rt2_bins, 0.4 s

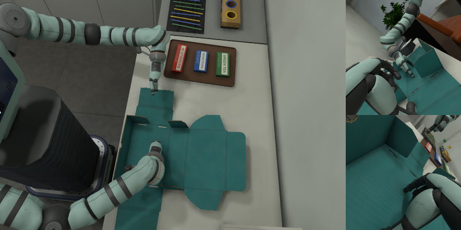R 558 -43 13, 0 2 -100, 10 99 2, 54, tips 15 -7 102, 13 82 105, 5 37 62. L 525 191 92, 1 -40 -92, -9 91 -40, 31, tips 13 -9 91, 13 -70 91, 5 -36 62. Base. Camera 623 -301 941, -1 42 -91, 99 10 3

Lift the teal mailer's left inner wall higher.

0 128 128 128 128 128 128 130 128 128 128 128 128 128 128 128 128 133 150 96 123 123 109 158 128 128 128 128 128 128 128 128 128 128 128 128
